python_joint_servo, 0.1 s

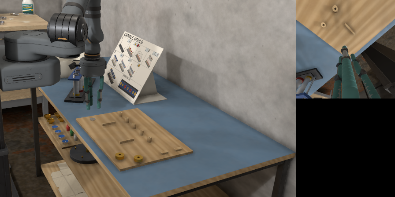R joints 47 -98 48 132 12 0 44, 338 102 79, 0 0 -100, -7 -100 0, 36. Torso joints 865. Base. Camera -216 -1268 693, 48 80 -37, 87 -50 5
arm.servo_j([0.814, -1.718, 0.841, 2.299, 0.217, -0.005, 0.763])
arm.gripper.move(0.036)
torso.move(0.865)
base.move(0.000, 0.000, 0.000)

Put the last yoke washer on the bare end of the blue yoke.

arm.servo_j([0.894, -1.795, 0.927, 2.215, 0.199, -0.006, 0.748])
